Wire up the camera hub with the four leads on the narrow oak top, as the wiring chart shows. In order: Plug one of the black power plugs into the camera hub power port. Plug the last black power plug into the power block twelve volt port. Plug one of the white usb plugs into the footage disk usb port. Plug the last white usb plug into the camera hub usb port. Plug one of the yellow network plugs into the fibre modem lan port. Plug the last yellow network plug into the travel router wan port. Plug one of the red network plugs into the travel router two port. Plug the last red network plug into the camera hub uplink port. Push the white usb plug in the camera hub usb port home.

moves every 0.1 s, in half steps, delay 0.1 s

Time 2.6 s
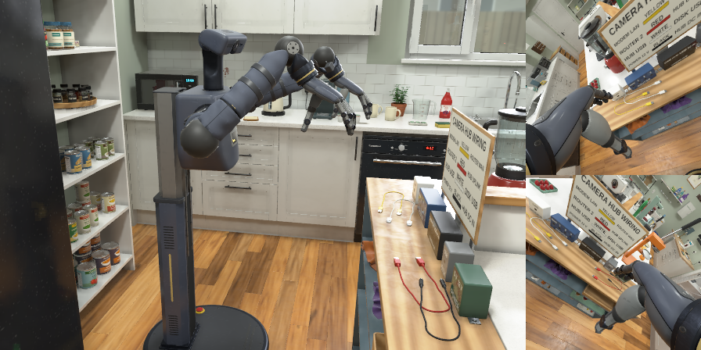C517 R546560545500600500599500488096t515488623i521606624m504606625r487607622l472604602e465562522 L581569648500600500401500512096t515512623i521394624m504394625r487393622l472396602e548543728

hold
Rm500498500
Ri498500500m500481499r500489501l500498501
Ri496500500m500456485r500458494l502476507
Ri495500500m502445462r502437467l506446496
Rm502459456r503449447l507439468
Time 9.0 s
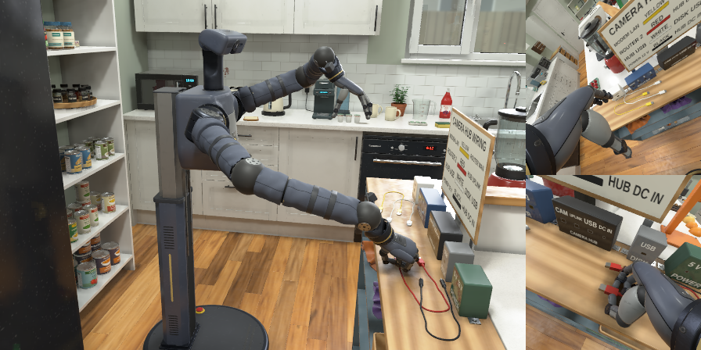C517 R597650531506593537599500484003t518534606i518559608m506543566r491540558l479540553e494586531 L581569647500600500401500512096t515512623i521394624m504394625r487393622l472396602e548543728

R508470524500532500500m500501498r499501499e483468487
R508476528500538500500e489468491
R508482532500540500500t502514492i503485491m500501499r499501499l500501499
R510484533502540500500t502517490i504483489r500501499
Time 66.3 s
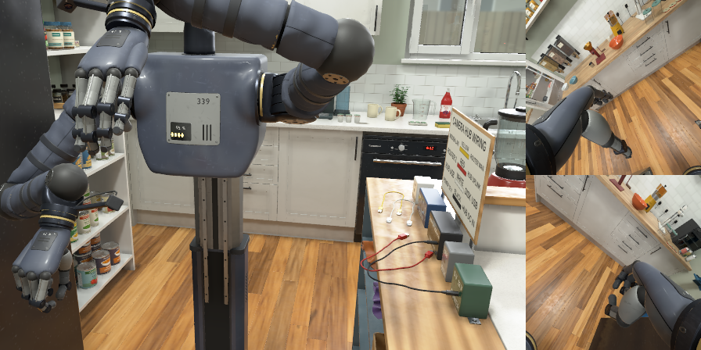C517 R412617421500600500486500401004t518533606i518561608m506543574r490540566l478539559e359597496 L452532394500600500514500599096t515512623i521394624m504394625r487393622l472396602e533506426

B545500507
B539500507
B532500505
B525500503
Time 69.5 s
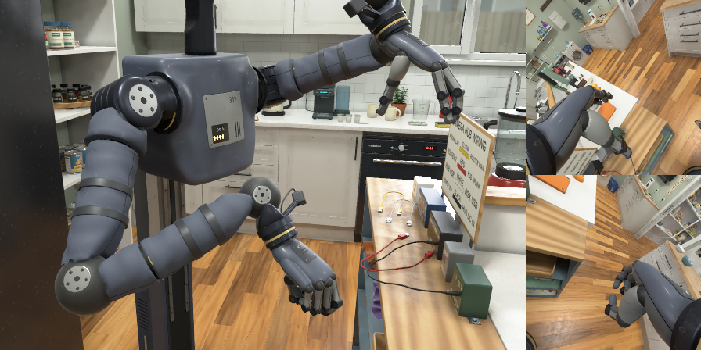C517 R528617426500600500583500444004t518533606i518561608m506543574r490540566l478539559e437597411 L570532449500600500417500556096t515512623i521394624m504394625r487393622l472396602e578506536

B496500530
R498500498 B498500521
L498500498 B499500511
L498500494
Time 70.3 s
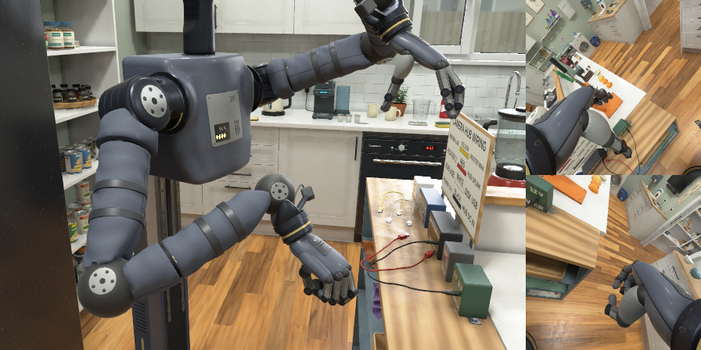C517 R533617431500600500586500449004t518533606i518561608m506543574r490540566l478539559e443596410 L573532457500600500414500550096t515512623i521394624m504394625r487393622l472396602e575506544

hold
hold
L500500500
R500500500
hold
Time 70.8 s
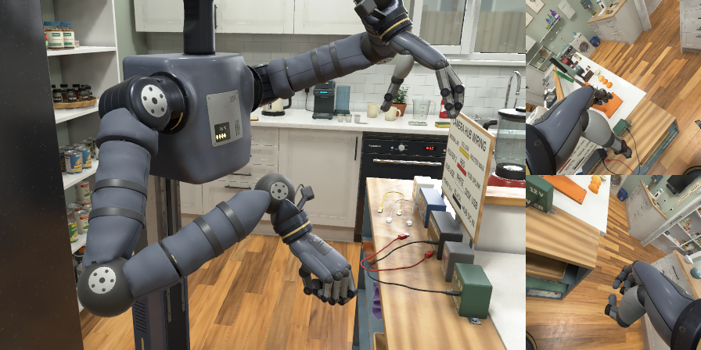C517 R533617431500600500586500449004t518533606i518561608m506543574r490540566l478539559e443596410 L574532457500600500414500550096t515512623i521394624m504394625r487393622l472396602e575506544

hold
Li499500500m500513500r500505501
Li497500500m500539491r500528499l501515506
Li495500500m501556468r501560477l505546502
Li495500500m502546454r502558452l507563477
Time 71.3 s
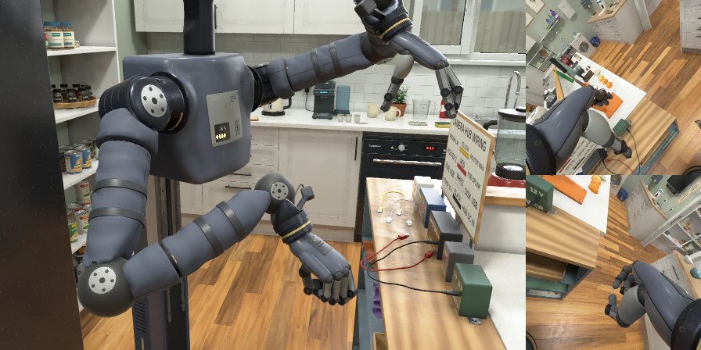C517 R533617431500600500586500449004t518533606i518561608m506543574r490540566l478539559e443596410 L574532457500600500414500551089t515512623i519394624m504422621r487413622l473405607e575506544

Lm502522460r505533448l506547454
Ll504518458
Lr500500489l500500480
Ll501500496
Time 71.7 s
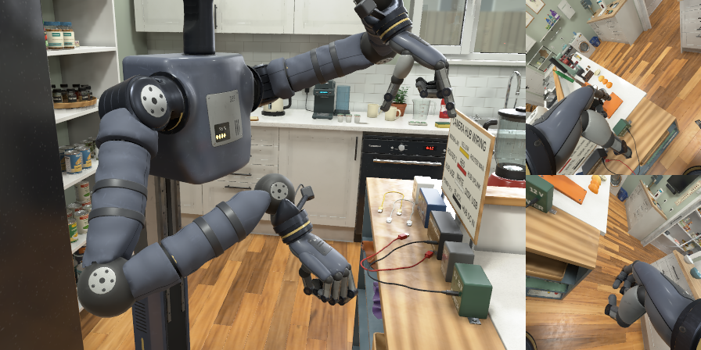C517 R533617431500600500586500449004t518533606i518561608m506543574r490540566l478539559e443596410 L574532457500600500414500550072t515512623i515395624m506456575r490460567l478461562e575506544

Lr500500499l501500498
hold
L494506504t500493502i500513502l500499498
L487522515t500488501i500517498
L478542530498500502500t500489501i500515496
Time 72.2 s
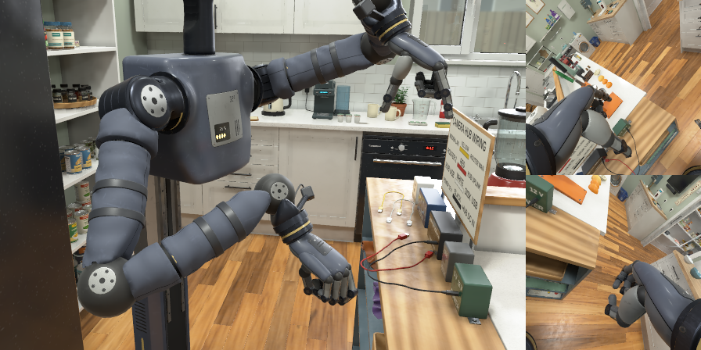C517 R533617431500600500586500449004t518533606i518561608m506543574r490540566l478539559e443596410 L572535459500600500414500550055t515503625i515410624m506456574r490460566l479461560e576507545

L467560542t500490499i500512486
L459570551496500502500t500491494i501512485
L455574553t500489488i501511489
L455574551498500502500t500489484i501510496e512530535
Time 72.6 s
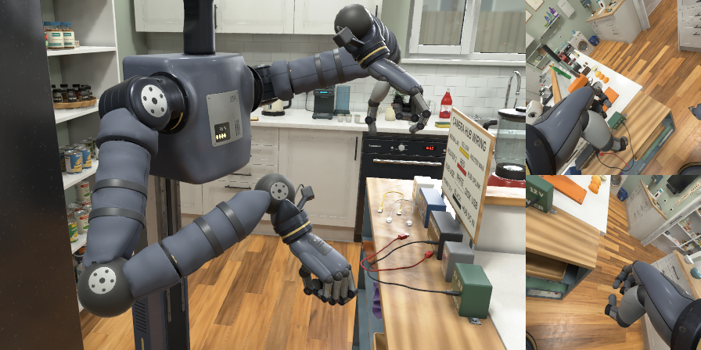C517 R533617431500600500586500449004t518533606i518561608m506543574r490540566l478539559e443596410 L564548468499600497414501550037t516492619i516424609m506456574r490460566l479461560e580515553

L455576551498500502500t500489487i501509499
L457576551498500502500t501488493i501506499
L457574551498500504500t502490498i501505500
L463564545498500504500t501493499i500502499
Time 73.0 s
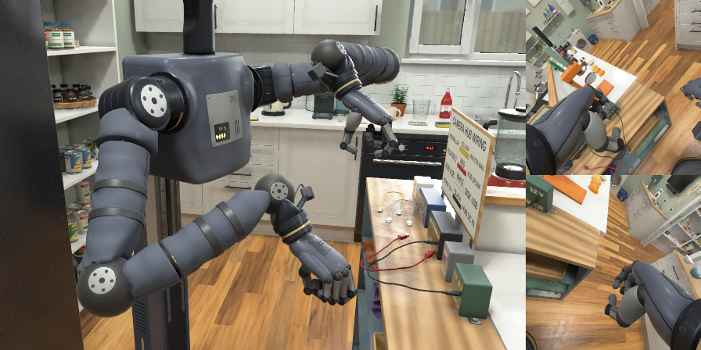C517 R533617431500600500586500449004t518533606i518561608m506543574r490540566l478539559e443596410 L555564479498600495414500550018t517477607i517432608m506456574r490460566l479461560e582523560

L470550534498500502500t500494498i501509496m500500498r500500498l500500498
L481532521t500500499i500501500m500501500r499500500l500500499
L491514509t501499500
Lt500498500i500501501m500500501
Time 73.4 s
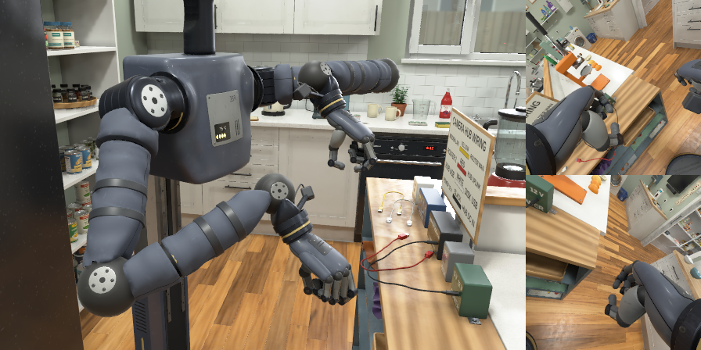C517 R533617431500600500586500449004t518533606i518561608m506543574r490540566l478539559e443596410 L550572484497600494414500550012t517473606i518435607m506457574r490460566l479461559e582527562

Lt501489496i502511495m500500498r500499498l500500498
L500500500t500499500i500499500m500499500r501500500l500500501
hold
L498500500500502502500r500500501
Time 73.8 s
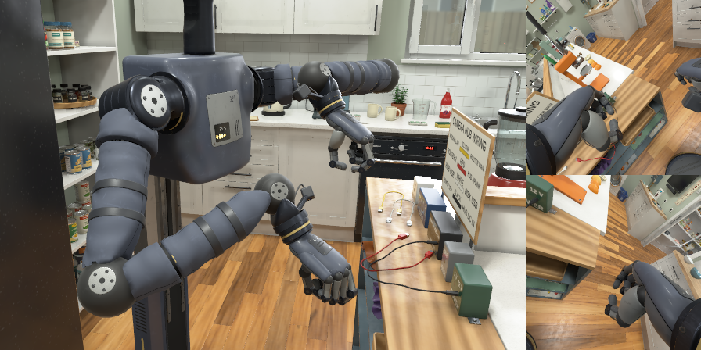C517 R533617431500600500586500449004t518533606i518561608m506543574r490540566l478539559e443596410 L550572484497600494414500550008t518470605i518437607m506456574r490460566l478461559e582527562

L498502498500502504500t500502501
L498502496500502506500t500501501
L496502494501504508500e502522502
L495504492499506510500
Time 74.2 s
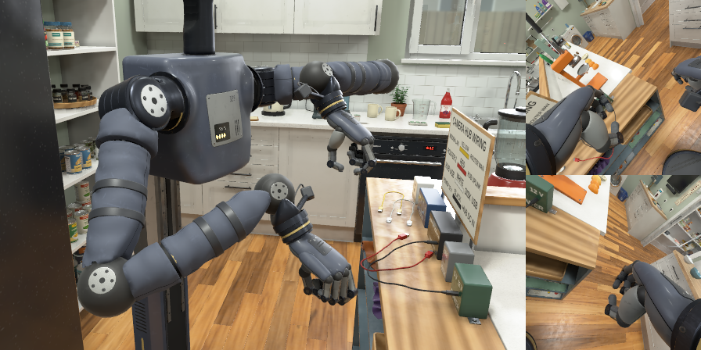C517 R533617431500600500586500449004t518533606i518561608m506543574r490540566l478539559e443596410 L549572483491599495415495553011t518472606i518435607m506456574r490460566l478461560e582529562

L495506490499508512500e502540506
L495504488499508516500e503544508
L495506488499510518500e501548510
L497506488497510518500e499550512
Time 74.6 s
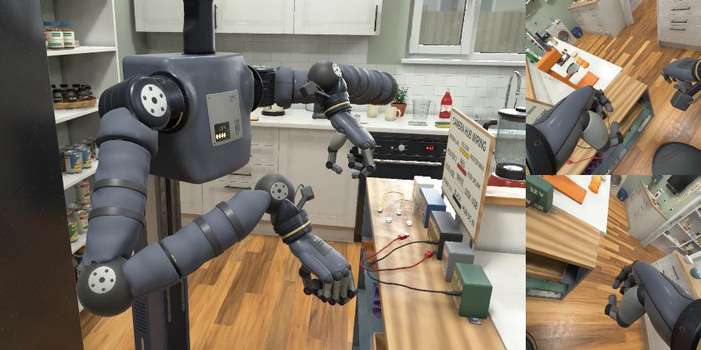C517 R533617431500600500586500449004t518533606i518561608m506543574r490540566l478539559e443596410 L548573481479598495420486559011t518472606i518435607m506456574r490460566l478461560e583538563

L499506490495510520500e495558514
L503506490493510522500e493564518
L509508491494510524500e489568521
L514510495492510525500e483570521
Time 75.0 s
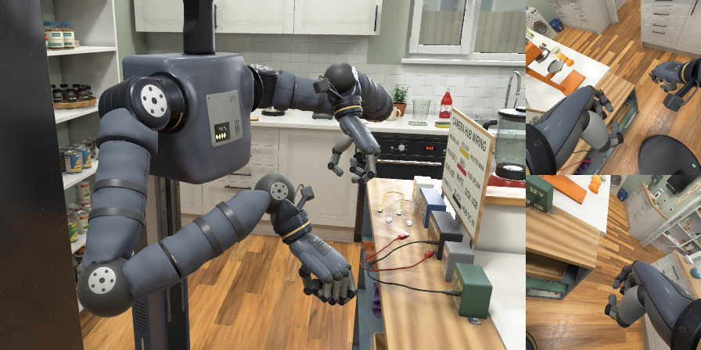C517 R533617431500600500586500449004t518533606i518561608m506543574r490540566l478539559e443597410 L548575478462592493428476565011t518472606i518435607m506456574r490460566l478461560e581551567

L518510497490510525500e480572527
L524514502488510525500e476570534
L532518506485508523500e470572536
L539522511483504523500e464572538
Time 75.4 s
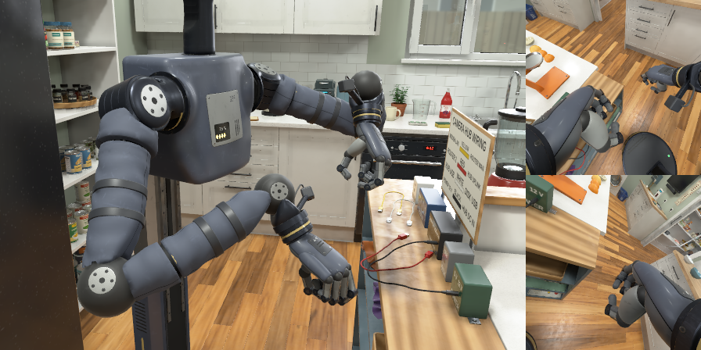C517 R533617431500600500586500449004t518533606i518561608m506543574r490540566l478539559e443597410 L553577479448585488437471572011t518472606i518435607m506456574r490460566l478461560e576566573

L545526519483502523500e459570541
L552532527481500521500e453566545
L557538536481498517500e449562549
L559544546481494515500e445558552
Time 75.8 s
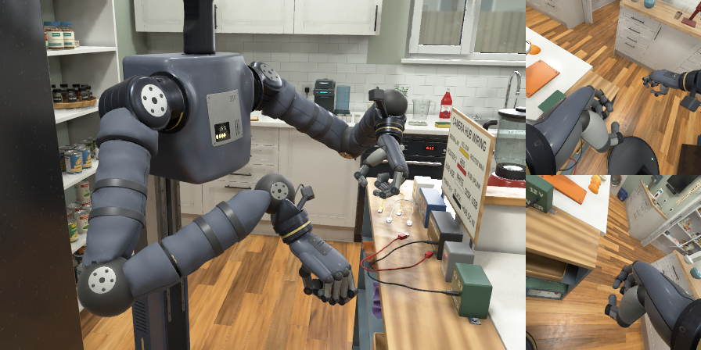C517 R533617431500600500586500449004t518533606i518561608m506543574r490540566l478539559e443596410 L565584485435572476442472576011t518472606i518435607m506456574r490460566l478461560e566581583

L562550556483492513500e441552554
L563558568483490511500e438544556
L563562578484486507500e434536558
L560566588486484503500e434528558
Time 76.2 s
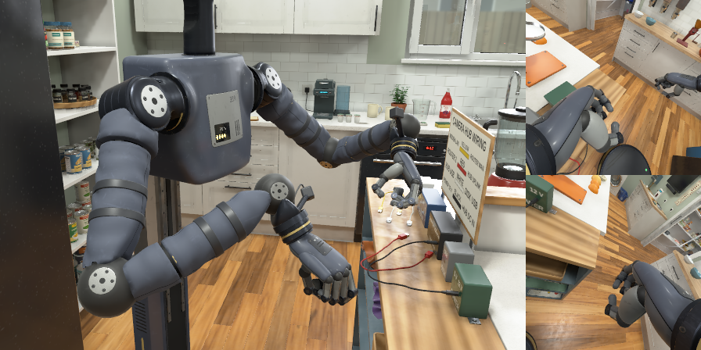C517 R533617431500600500586500449004t518533606i518561608m506543574r490540566l478539559e443597410 L578596500433563462437477574011t518472606i518435607m506456574r490460566l478461560e553590595

L557568598488484499500e434520558
L551568607492482497500e434514558
L548566615496480494500e434506556
L542564623497480492500e435500554
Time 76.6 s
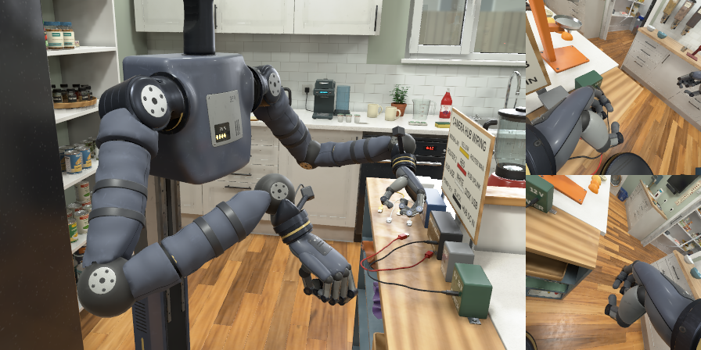C517 R533617431500600500586500449004t518533606i518561608m506543574r490540566l478539559e443597410 L588609520439562451428483567011t518472606i518435607m506456574r490460566l478461560e538594607

L535560628499482490500
L527554631503482490500
L523548631507482487500e445480550
L517540631509484485500e449476547
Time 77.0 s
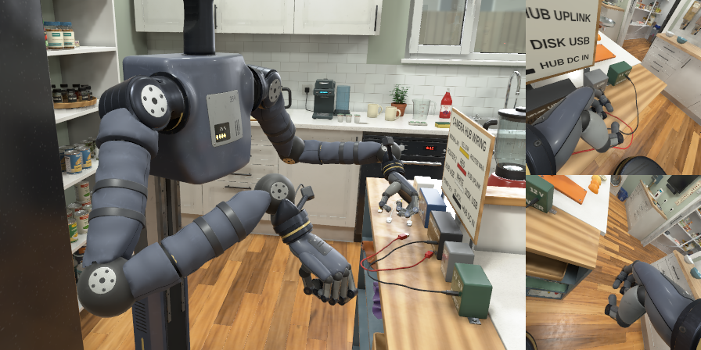C517 R533617431500600500586500449004t518533606i518561608m506543574r490540566l478539559e443597410 L595621548452568444418488556011t518472606i518435607m506456574r490460566l478461560e525591618

L513532629511486485500e453474543
L508526626511486485500e458472539
L506520618513488487500e462470535
L503512610513490487500e468470530
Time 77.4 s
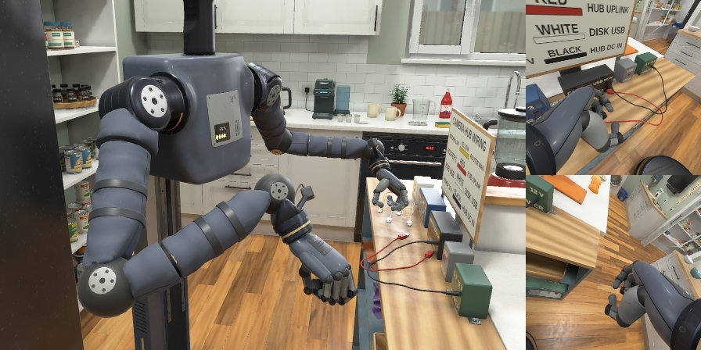C517 R533617431500600500586500449004t518533606i518561608m506543574r490540566l478539559e443597410 L598628575466577445411493546011t518472606i518435607m506456574r490460566l478461560e515585627

L501506602513490487500e470470528
L500502594513492487500e474472524
L500500584513494489500e479476519
L499496572513496491500e483478517
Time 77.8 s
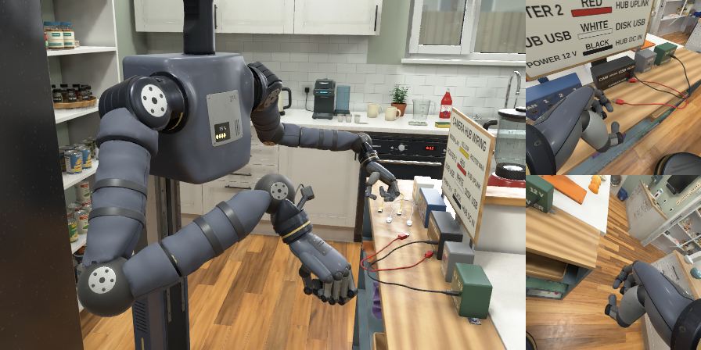C517 R533617431500600500586500449004t518533606i518561608m506543574r490540566l478539559e443596410 L598628596477584451408498540011t518472606i518435607m506456574r490460566l478461560e510580632

L498496560512496493500e485478515
L499494548510496493500e489482513
L499496538506498494500e491486509
L498498526504498496500
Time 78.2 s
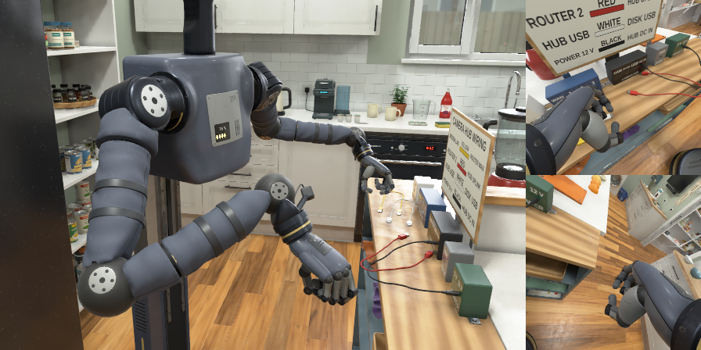C517 R533617431500600500586500449004t518533606i518561608m506543574r490540566l478539559e443597410 L598628608483589457407500537011t518472606i518435607m506456574r490460566l478461560e507576634

L499498514
L498500504502500500500
hold
hold
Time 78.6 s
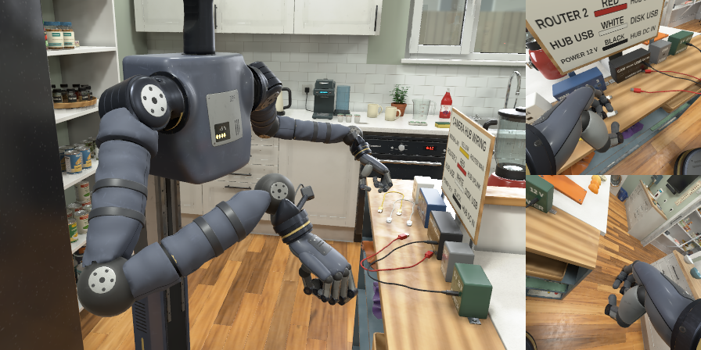C517 R533617431500600500586500449004t518533606i518561608m506543574r490540566l478539559e443596410 L598628609483589458407500537011t518472606i518435607m506456574r490460566l478461560e506575635

L500498500
L504500500
L520514503
L538530505
L559548508
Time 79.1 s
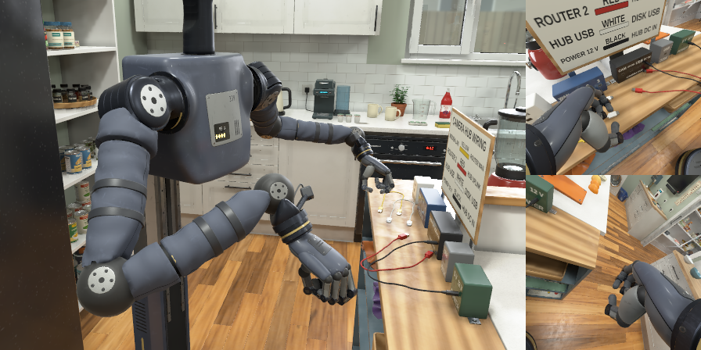C517 R533617431500600500586500449004t518533606i518561608m506543574r490540566l478539559e443596410 L602631610483589458407500537011t518472606i518435607m506456574r490460566l478461560e511576633

L569562509
L557560508
L536546506502500500500
L516526503
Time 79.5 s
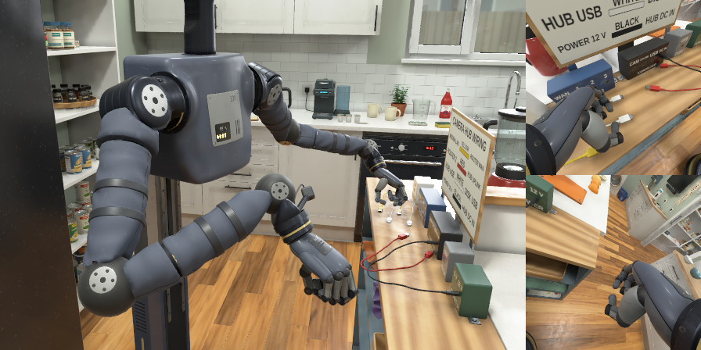C517 R533617431500600500586500449004t518533606i518561608m506543574r490540566l478539559e443596410 L614642612483589458407500537011t518472606i518435607m506456574r490460566l478461560e526580627

hold
hold
hold
L495512488
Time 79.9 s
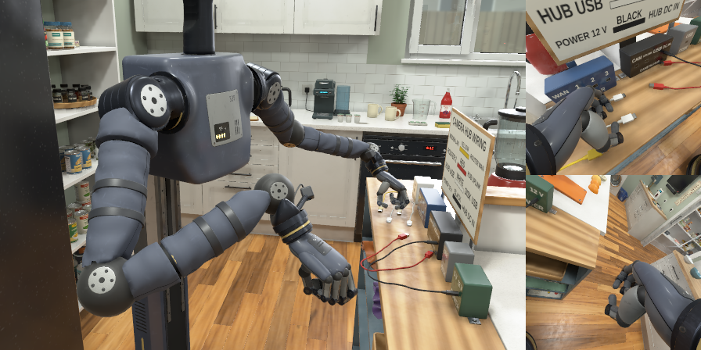C517 R533617431500600500586500449004t518533606i518561608m506543574r490540566l478539559e443596410 L614644612483589458407500537011t518472606i518435607m506456574r490460566l478461560e527581626

L490522477
L488528473
L490528477500498498500
L493530484
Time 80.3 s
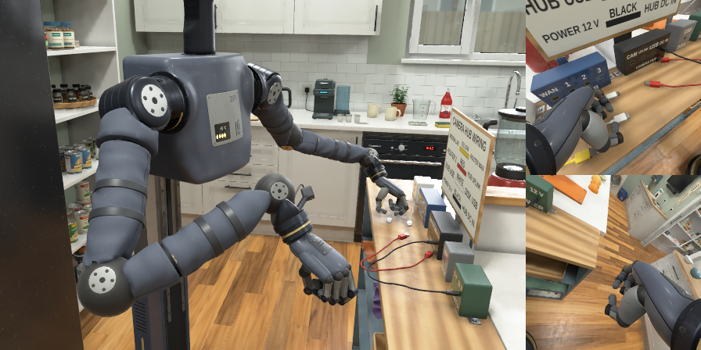C517 R533617431500600500586500449004t518533606i518561608m506543574r490540566l478539559e443596410 L612649607483589458407500537011t518472606i518435607m506456574r490460566l478461560e525584624

L497526492
L500514498
hold
L498504500
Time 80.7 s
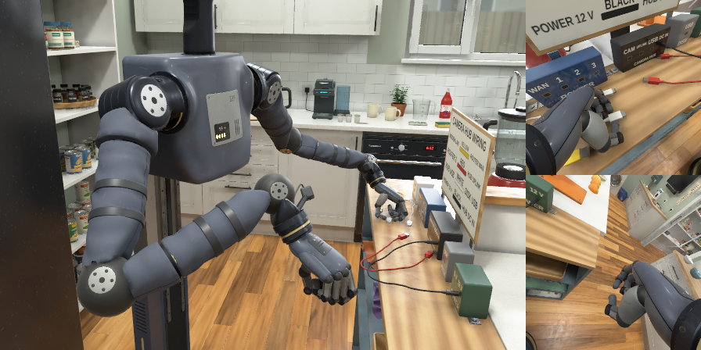C517 R533617431500600500586500449004t518533606i518561608m506543574r490540566l478539559e443596410 L612652606484589458407500536011t518471606i518435607m506456574r490460566l478461560e525586623

R500500500
Lt499496501i500504501
Lt499495500
L500502500i500505500
Li501505500
Lt500501500i500501500
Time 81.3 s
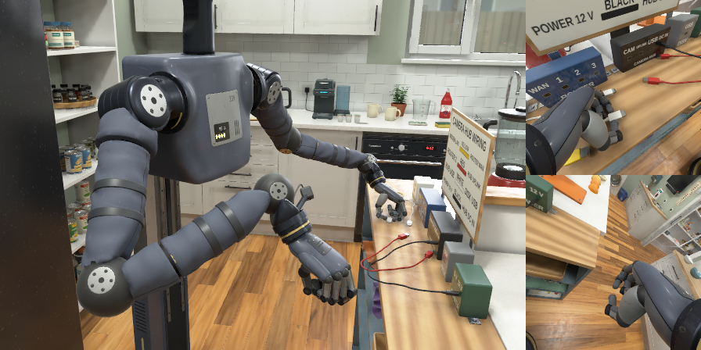C517 R533617431500600500586500449004t518533606i518561608m506543574r490540566l478539559e443596410 L612652606484589458407501536005t518467606i518439608m506456574r490460566l478461560e525586623

Lt501493496i502509495m500500499r500500499l501500498
Lt502483490i503517489m500500497r500500497
L498502500t502480488i504519487l501500497
Lt503478486i504521485m500500497r500500497
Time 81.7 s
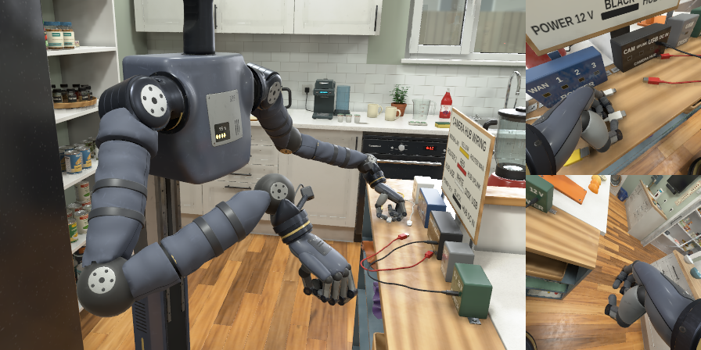C517 R533617431500600500586500449004t518533606i518561608m506543574r490540566l478539559e443596410 L612652606484589458407500536004t518467605i520440607m506456572r490460564l479461558e525586623

Lt502481489i503520487m500500497r500500497l501500497
Lt502478486i504522485m500500497
Lt502477485i505522484m500500497r500500497l501499498
L500498502t502475483i506525483m500500497l500500498
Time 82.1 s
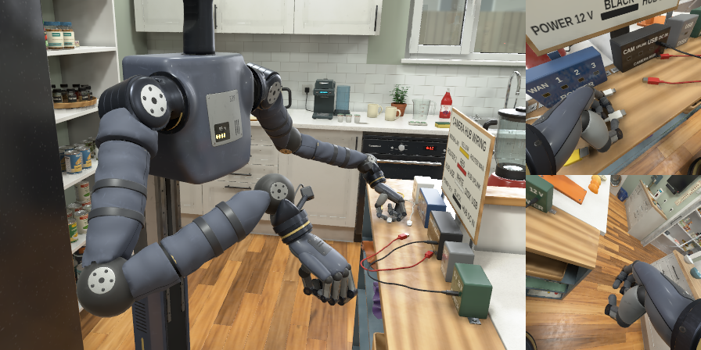C517 R533617431500600500586500449004t518533606i518561608m506543574r490540566l478539559e443596410 L612652606484589458407501537003t519466606i518440608m507456569r490460561l479461555e525586623

L500480500i506525482m500500497r500499497l500500498e495486514
L500454496t502476484i506524483m500500497l500500498e488474525
L499426482t501480487i505520486m500500497r500499497l500499498e480466533
L496410468t500484490i504517489m500500497l500499498e478460536
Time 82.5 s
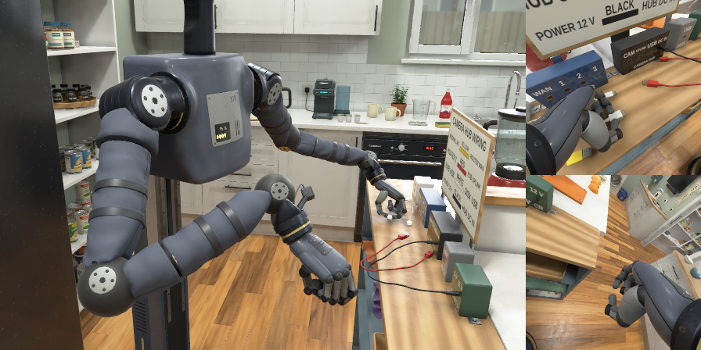C517 R533617431500600500586500449004t518533606i518561608m506543574r490540566l478539559e443596410 L612643605484589458407500536003t519466607i518440608m507456564r490459557l479460552e522581628

L493410450498496500500t500487492i503514492r500499498
L494418438498490500500t500484490i504517489m500499498l500499499
L494436434500478502500t501481488i504519487m500499500r499498499
L494452434500468502500t501479487i504521485l500499500
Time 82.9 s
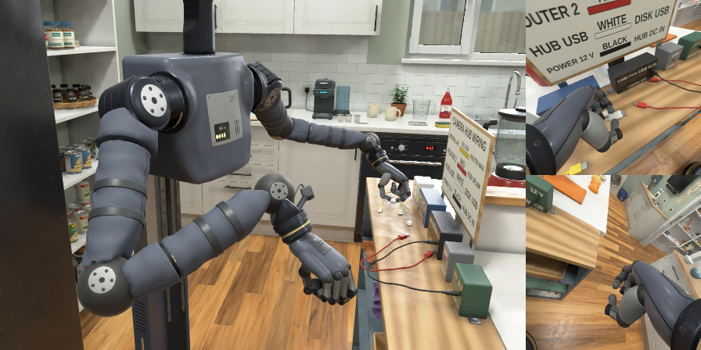C517 R533617431500600500586500449004t518533606i518561608m506543574r490540566l478539559e443596410 L611626593487589457404500528004t518467606i518440608m507455562r490458556l478459551e517573634

L492466434498464500500t502477484i505523483
L492474434498464500500t503474482i506525481
L492480434498462500500
L492484436500462500500
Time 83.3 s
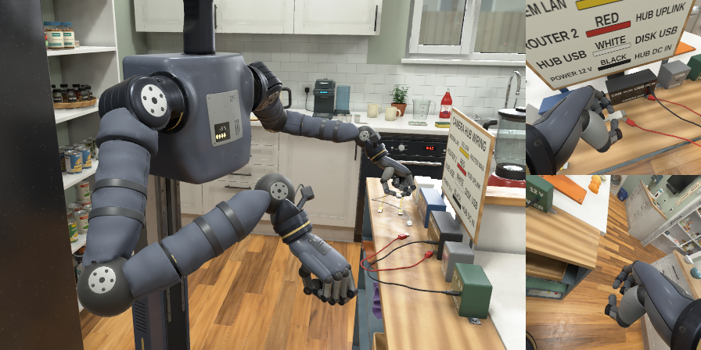C517 R533617431500600500586500449004t518533606i518561608m506543574r490540566l478539559e443596410 L610620580497589455400500506004t519466606i518440609m507455562r490457555l478458551e513571636

L492490438500462500500
L494494440500462500500
L494498440500462500500
L494500442500462500500
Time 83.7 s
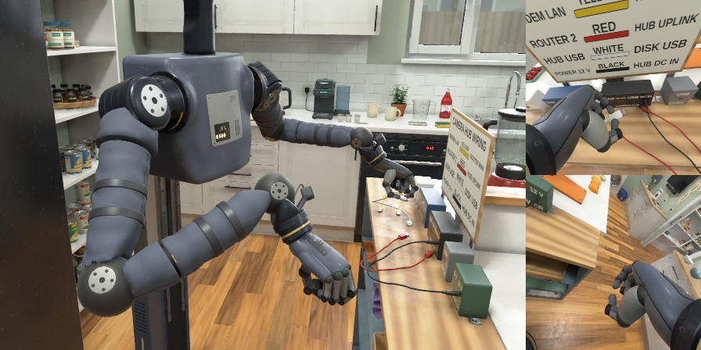C517 R533617431500600500586500449004t518533606i518561608m506543574r490540566l478539559e443596410 L608618567510589456403500478004t519466607i518440609m507455562r490457555l478458551e514583629

L494502442500462500500
L496506442500462500500
L496508442500464500500
L494510442500464500500
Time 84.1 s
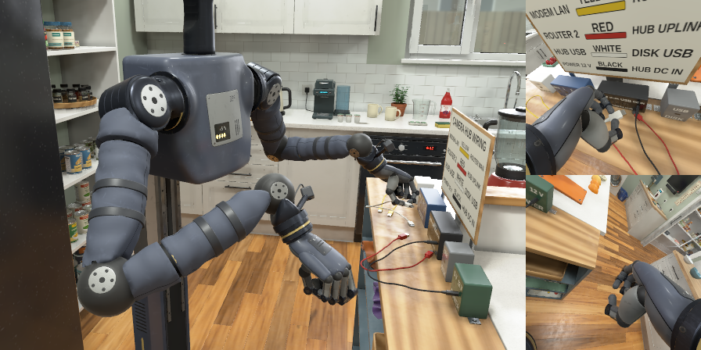C517 R533617431500600500586500449004t518533606i518561608m506543574r490540566l478539559e443596410 L608620553523589461414500449004t519466607i518440608m507455562r490457555l478458551e519597614

L494514444500464500500t501478485i505522484
L494518444502462500500t500482489i504519488m500499498r500499499l500499499
L494522444502462500500t499486492i503515491
L496522442500464500500t499488493i503513492m500500499e518534409
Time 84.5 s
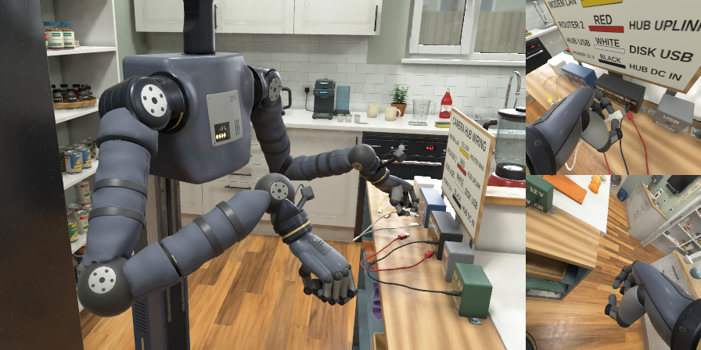C517 R533617431500600500586500449004t518533606i518561608m506543574r490540566l478539559e443596410 L607623541533589469432500427004t518466607i519440609m507454561r490456555l478457550e522608595

L496526444500464500500m500501501e516528411
L497532448500464500500
L497538448500464500500
L497540448500462500500
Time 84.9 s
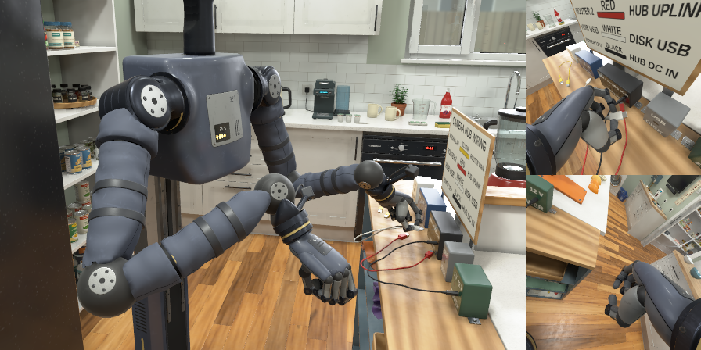C517 R533617431500600500586500449004t518533606i518561608m506543574r490540566l478539559e443597410 L607629532540589478451500413003t517466606i524441609m507455562r490456555l478457550e525613575

L497548450500462500500t502488493m500500501r500500501l501501501
L499552456502466500500
L500548466502474500500
L500540476500480500500e505496460
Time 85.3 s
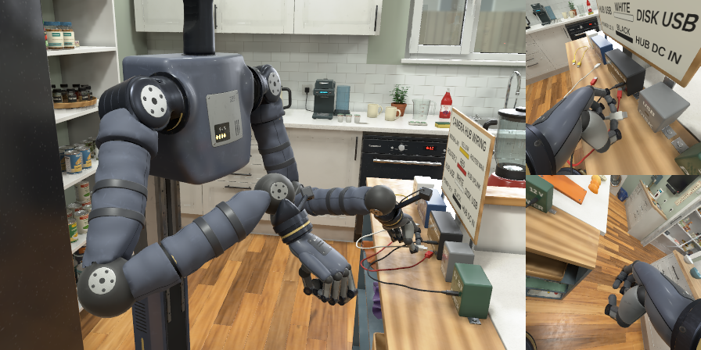C517 R533617431500600500586500449004t518533606i518561608m506543574r490540566l478539559e443597410 L607640521545589490477501403003t517466606i524441608m507455563r490456556l478458551e525614558

L499524488
Lt503488494i497513492
hold
hold
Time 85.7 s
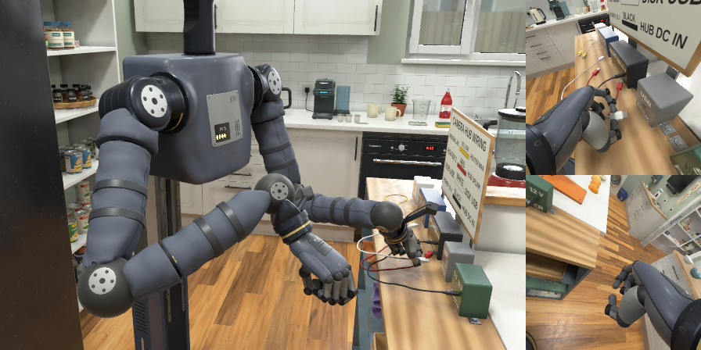C517 R533617431500600500586500449004t518533606i518561608m506543574r490540566l478539559e443597410 L607643520545589492482501402003t518467606i526441608m507455563r490456556l478458551e526614556

hold
Lt504487493i494513491
L500500500500498502500
L504500500498494504500
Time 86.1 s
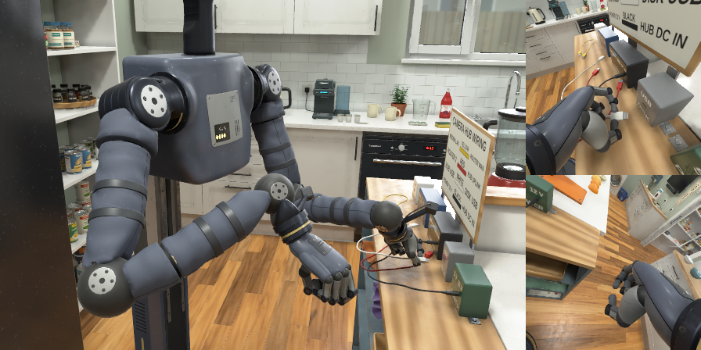C517 R533617431500600500586500449004t518533606i518561608m506543574r490540566l478539559e443597410 L607643520545589492482500402003t518466607i524441608m507455563r490456556l478458551e526614555

L508500499494490506500i499513492
L510500499493488509500
L510498499493486509500
L510498499493486509500
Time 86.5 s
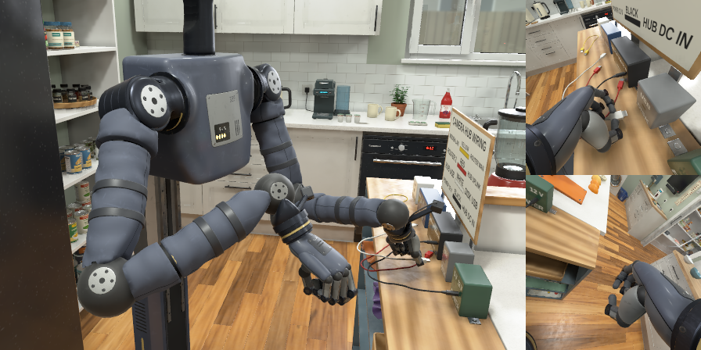C517 R533617431500600500586500449004t518533606i518561608m506543574r490540566l478539559e443597410 L608643520541591492489496401004t519467606i523441608m507455563r490456556l478458551e528612551

L510498497493486509500
L510500497493484509500
L510498497493484509500
L510500499493486509500
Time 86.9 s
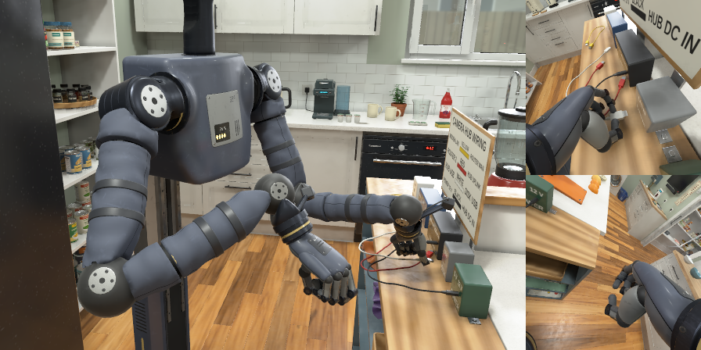C517 R533617431500600500586500449004t518533606i518561608m506543574r490540566l478539559e443597410 L610643519535593491503489401004t519467606i523441608m507455563r490456556l478458551e531610546

L510500499491486509500
L516498499492488507500t503487494
L520498497494492504500
L514500497
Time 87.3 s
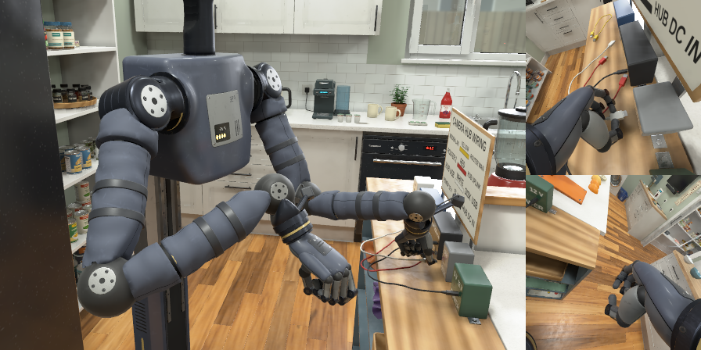C517 R533617431500600500586500449004t518533606i518561608m506543574r490540566l478539559e443597410 L613643519532594489511484402004t520467606i523441608m507455563r490456556l478458551e535607543

L504500500500498500500
hold
L500498500
hold
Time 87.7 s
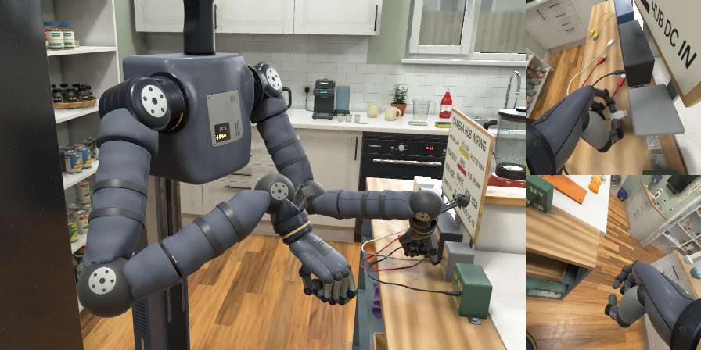C517 R533617431500600500586500449004t518533606i518561608m506543574r490540566l478539559e443597410 L614643518532594489513484402004t520467606i523441608m507455563r490456556l478458551e536607542

L500500500502504500500
L500500500506508500500
L500498500508512499500
L500498500508512497500
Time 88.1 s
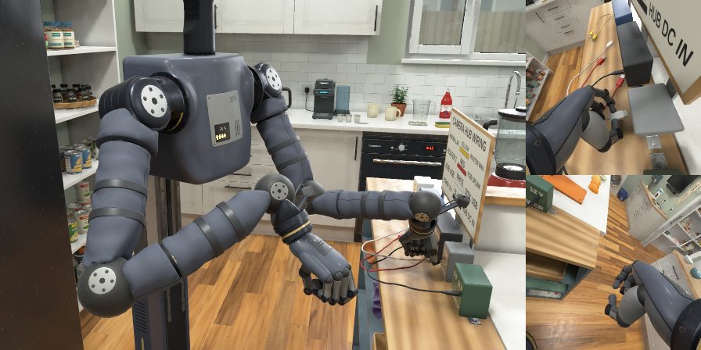C517 R533617431500600500586500449004t518533606i518561608m506543574r490540566l478539559e443597410 L614643518531594490507487401004t520467606i523441608m507455563r490456556l478458551e536607543

L502500502508512497500
L502500502508512499500
L500500502506512500500
L500498500506512498500
